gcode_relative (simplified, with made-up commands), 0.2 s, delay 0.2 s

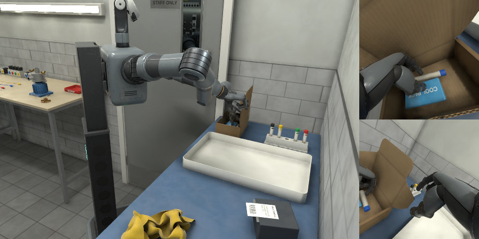R 559 -255 188, 39 -1 -92, 87 -32 37, 33, tips 17 12 124, 27 80 125, 6 43 75, -13 40 67. L 665 -90 34, -15 -9 -98, -78 62 7, 13, tips 17 -26 124, 25 -66 125, 6 -44 75, -13 -40 66. Base. Camera -192 -1266 639, 36 85 -38, 92 -38 2

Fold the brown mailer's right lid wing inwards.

T1 G91 G1 X-0.9 Y3.7 Z-21.2 A-0.5 B-0.3 C0.0 S32.9
T2 G91 G1 X0.0 Y0.0 Z0.0 A0.0 B0.0 C0.0 S10.9
